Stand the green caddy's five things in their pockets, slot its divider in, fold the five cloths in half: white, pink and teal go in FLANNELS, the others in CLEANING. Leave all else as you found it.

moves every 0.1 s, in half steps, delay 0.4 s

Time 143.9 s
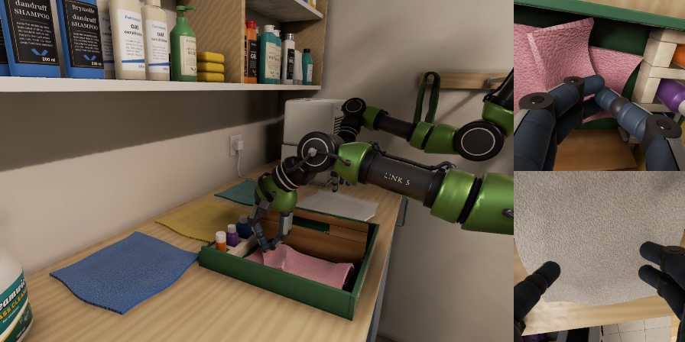C516 R570575485500600499557501582071t500455645i512544647m488543646e645529442 L507581398484598508412482544000t500504645i512496647m488496647e602533335

hold
hold
L502500500
L500504502
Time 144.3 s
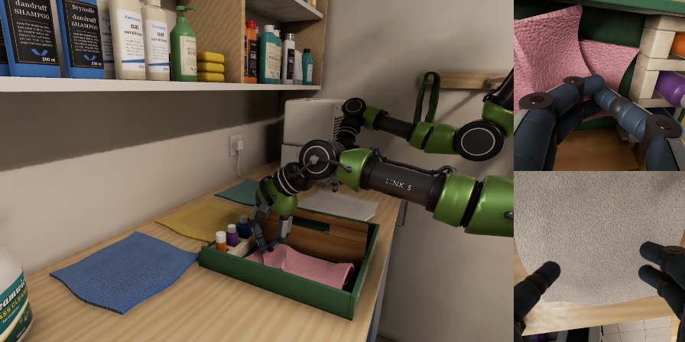C516 R570575485500600499557501582071t500455645i512544647m488543646e645529442 L507583399482598509413480545000t500504645i512496647m488496647e602533335

L501508504
L501510506
L503510508t500492497i500506498m500507498
L504508510500500502500t500487495i500509496m500510496
L504508510t500485493i500511495m500512495
L504508510
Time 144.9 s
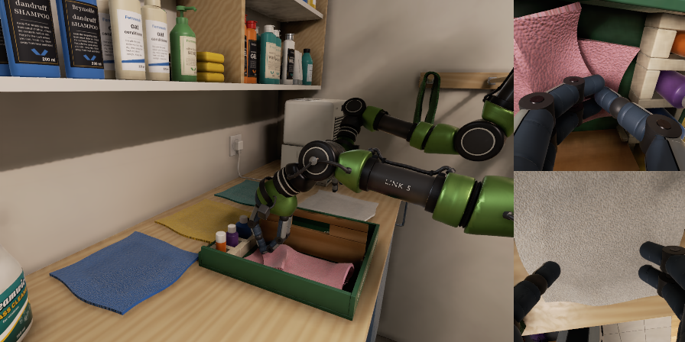C516 R570575485500600499557501582071t500455645i512544647m488543646e645529442 L507584400482598509413480545000t500504645i512496647m488496647e601533335

L506508509
L506506511
L506504511
L504502512502500500500
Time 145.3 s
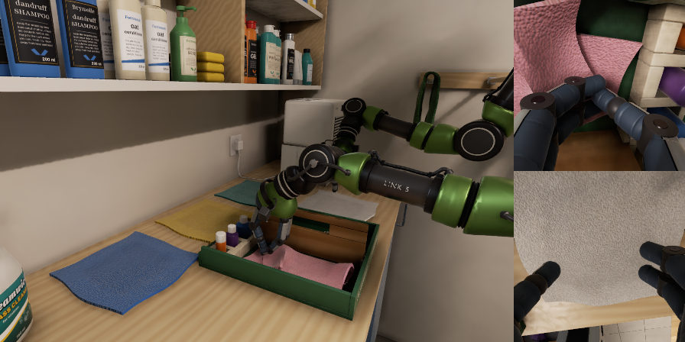C516 R570575485500600499557501582071t500455645i512544647m488543646e645529442 L507586402481598509413479545000t500502645i512497647m488497647e601532336

L504502512
L504502514
L506502513
L506502513
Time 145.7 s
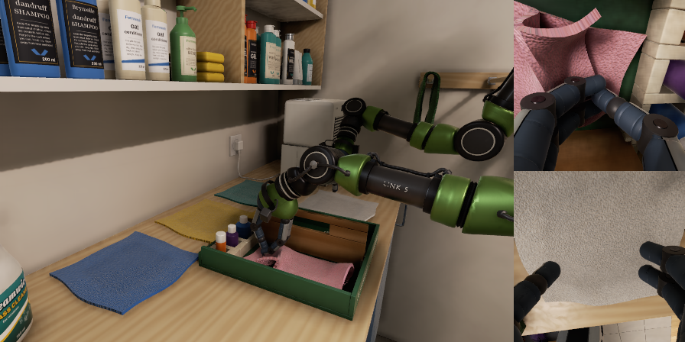C516 R570575485500600499557501582071t500455645i512544647m488543646e645529442 L508587404481598509413479545000t500502645i512497647m488498647e601532336

L506502513
L506502513
L506502511
L506502511
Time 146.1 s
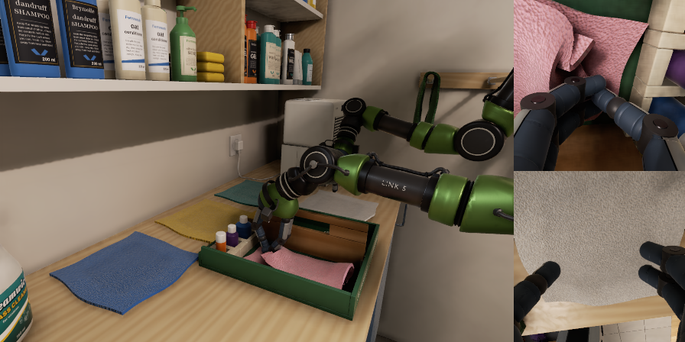C516 R570575485500600499557501582071t500455645i512544647m488543646e645529442 L508587406481598510413479545000t500502645i512497647m488497647e601532337

L506502509
L505500507
L505500503
hold
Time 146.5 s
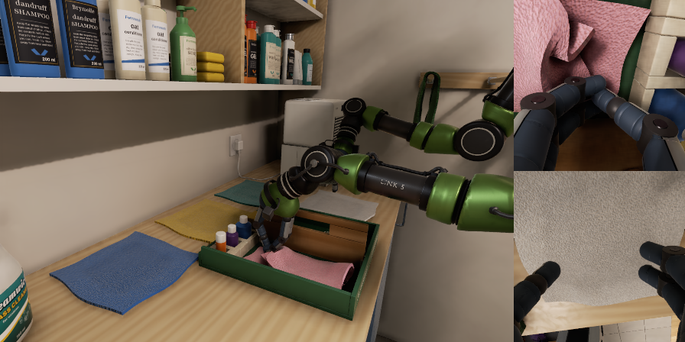C516 R570575485500600499557501582071t500455645i512544647m488543646e645529442 L509588408481598510413479545000t500502645i512497647m488498647e600532338

hold
hold
L504482497
L503462495
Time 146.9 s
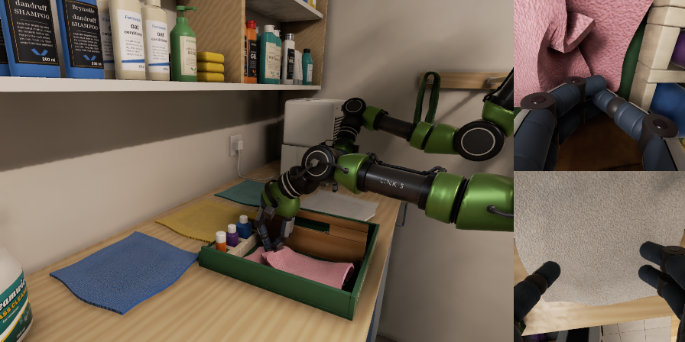C516 R570575485500600499557501582071t500455645i512544647m488543646e645529442 L509588409481598510413479545000t500502645i512497646m488498647e600532339

L506438489498498498500
L507426479497494494500
L503424457494488485500
L498432438490484477500
L494448424490482475500
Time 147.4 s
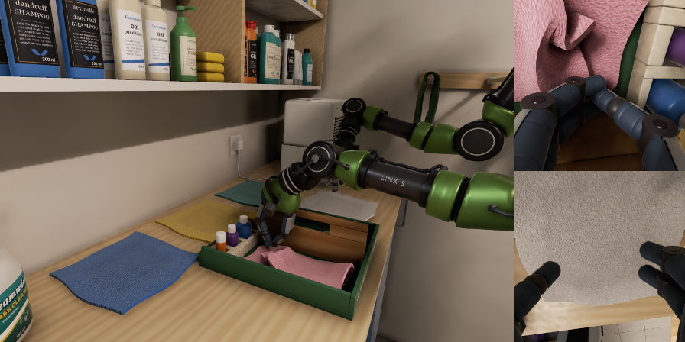C516 R570575485500600499557501582071t500455645i512544647m488543646e645529442 L510583409481598510413479545000t500502645i512497647m488498647e601532338

L492464422490484477500t500504501i500499500m500498500
L491478431493486483500
L493486444494490487500t500503500
L497494466
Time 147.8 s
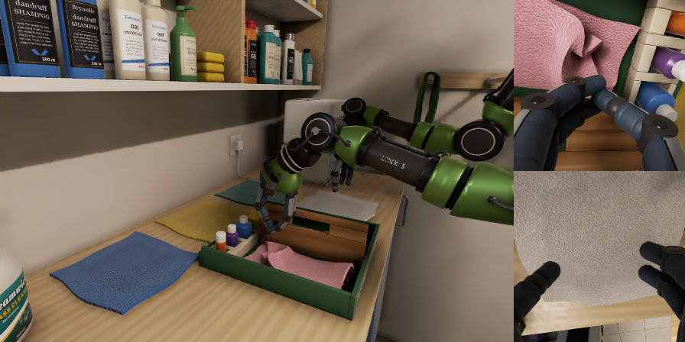C516 R570575485500600499557501582071t500455645i512544647m488543646e645529442 L510571399493600503408492537000t500502645i512497647m488497647e598531338

Lt500500499m500501500
Lt500499499i500501499m500501499
Lm500502499
L502498498t500498500i500502499
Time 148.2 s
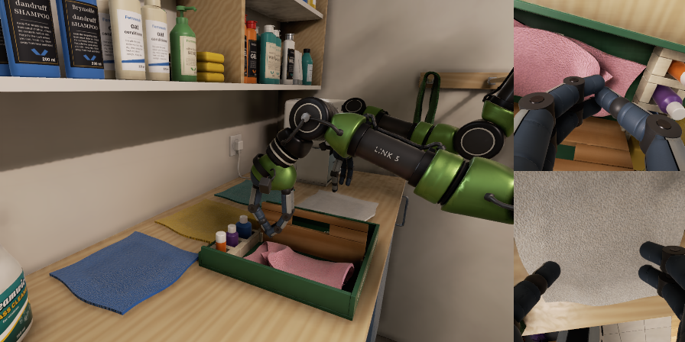C516 R570575485500600499557501582071t500455645i512544647m488543646e645529442 L509569390500600500405499532000t500505645i512496647m488496647e596531337

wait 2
Lt500499500i500501500
Lm500501500
Li500501500
Lt500500499m500501500
Lt500501500i500501500
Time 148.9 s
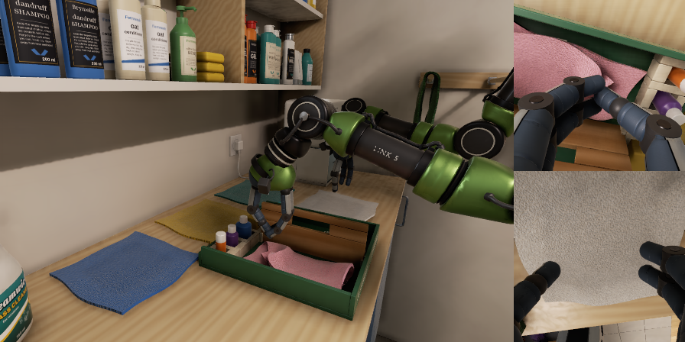C516 R570575485500600499557501582071t500455645i512544647m488543646e645529442 L509569390500600500405500532000t500504645i512496646m488496646e596531337

Lt500500499
Lt500499500m500501499
Li500501499
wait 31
L502500500
L507500503t500502500i500498500m500498500
L511502506500498500500t500512501i500488501m500488501
L518502511500496500500t500522501i500479501m500479501
L523506517500494500500t500522500i500481500m500481500
L526508520500494500500i500485499m500485499
L527512520500492500500
L527514520500492500500
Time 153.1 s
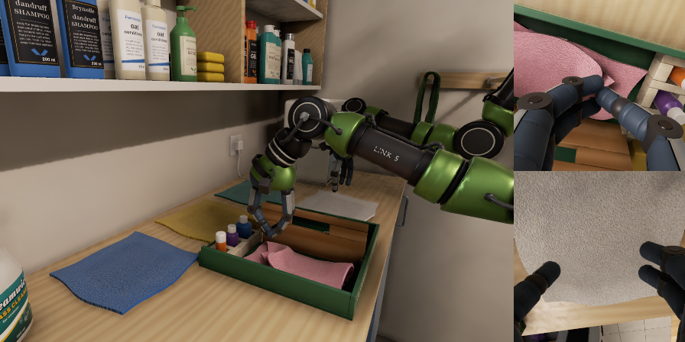C516 R570575485500600499557501582071t500455645i512544647m488543646e645529442 L509569391500600500405500532002t500510646i512491647m488491647e597531337

L526518520500492500500i500498500m500498500
L523522519500490500500
L519526517500490500500
L516530514500492500500
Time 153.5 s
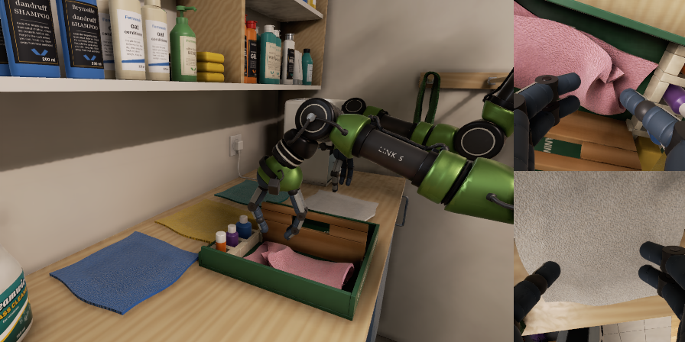C516 R570575485500600499557501582071t500455645i512544647m488543646e645529442 L514571394500600500404500528038t500529645i512473646m488473646e599532338

L512532510502494500500
L507532505
L504530501
L502524500
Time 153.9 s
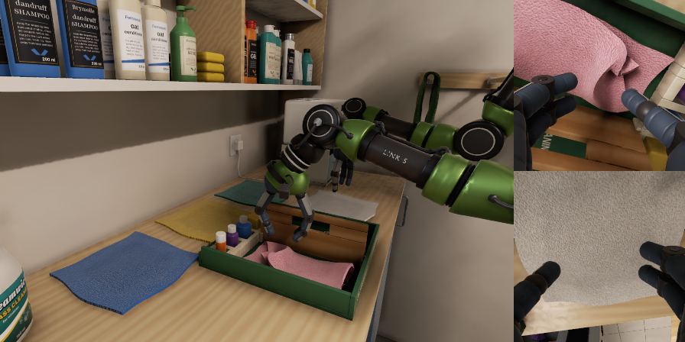C516 R570575485500600499557501582071t500455645i512544647m488543646e645529442 L517575398500600499403500522039t500529645i512472646m488472646e600532338

L502518500
hold
hold
hold
